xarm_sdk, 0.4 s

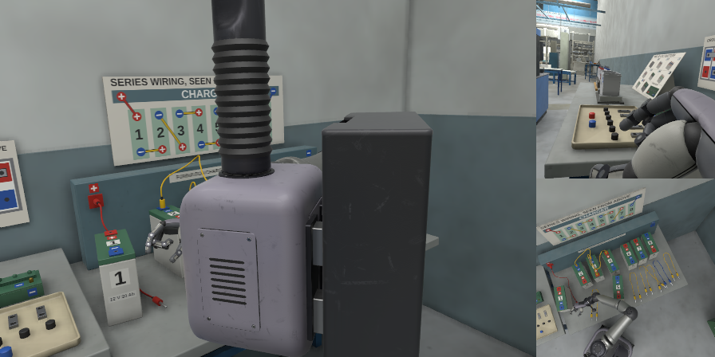R 349 -228 170, -3 84 -54, 85 30 43, 27, tips 13 12 104, 12 67 105, 5 36 62, -8 34 55. Base. Camera -119 422 503, 31 -92 -22, -95 -31 -4
arm.set_servo_cartesian([349.0, -227.9, 170.4, 141.9, -46.4, 139.2])
arm.set_gripper_position(286)
arm.move_thumb(12.8, 11.8, 104.4)
arm.move_index(12.2, 66.5, 105.4)
arm.move_middle(5.1, 36.5, 62.1)
arm.move_ring(-8.3, 33.5, 55.0)
base.move(0.0, 0.0, 0.0)

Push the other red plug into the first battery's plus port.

arm.set_servo_cartesian([353.9, -289.2, 73.6, 177.7, -38.0, 124.4])
arm.set_gripper_position(285)
arm.move_thumb(13.0, 11.8, 104.4)
arm.move_middle(5.4, 36.4, 62.0)
arm.move_ring(-8.3, 33.5, 54.7)
base.move(0.2, -0.1, 0.0)
